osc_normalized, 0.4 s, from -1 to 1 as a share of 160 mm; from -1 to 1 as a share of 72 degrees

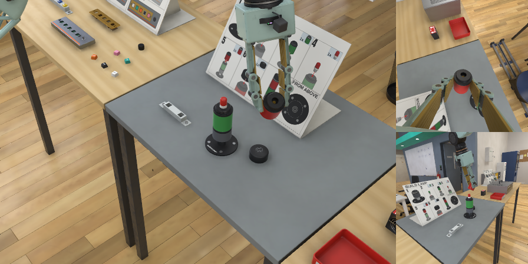R 834 -596 218, -15 -28 -95, -76 64 -7, 53. Base. Camera -48 -996 1009, 59 42 -69, 58 -81 0

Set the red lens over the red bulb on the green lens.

[-0.049, 0.531, 0.059, -0.167, 0.185, -0.029, 0.49, 0.000, 0.000, 0.000]
